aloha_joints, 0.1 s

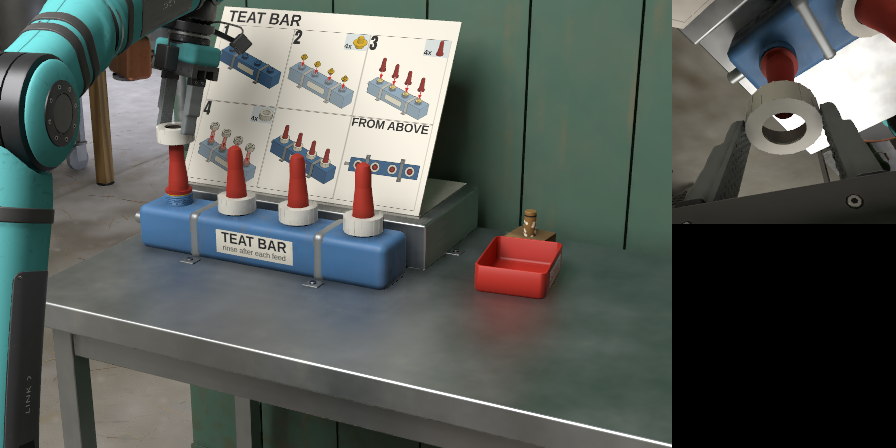R joints -19 12 73 8 106 -144, 690 243 194, -24 6 -97, -28 -96 1, 55. Camera -518 -839 583, 79 52 -32, 55 -84 -1
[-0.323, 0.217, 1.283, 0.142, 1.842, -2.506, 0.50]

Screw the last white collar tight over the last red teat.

[-0.323, 0.207, 1.366, 0.139, 1.769, -2.516, 0.43]
